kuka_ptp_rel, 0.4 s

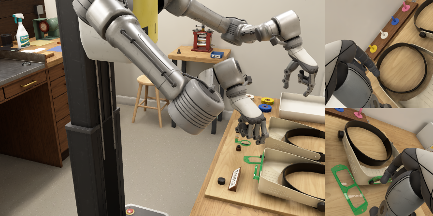R joints 53 28 -86 118 26 -115 137, 510 -59 952, 2 0 -100, 77 -64 2, 30, tips 15 19 122, 16 83 123, 6 47 80, -11 43 72. L joints 45 44 -47 115 44 -85 46, 630 163 1064, -14 8 -99, -94 31 16, 36, tips 13 -15 134, 17 -87 135, 7 -47 80, -11 -43 71. Torso joints 880. Base. Camera 571 -1009 1466, -33 85 -40, 93 36 0

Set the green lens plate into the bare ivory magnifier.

R: PTP_REL {A1 7.14, A2 -3.49, A3 -4.63, A4 -7.60, A5 20.44, A6 0.78, A7 27.91}
R: GRIP(29.8)
L: PTP_REL {A1 0.00, A2 -0.01, A3 -0.02, A4 0.05, A5 -0.03, A6 -0.05, A7 0.04}
L: GRIP(36.6)
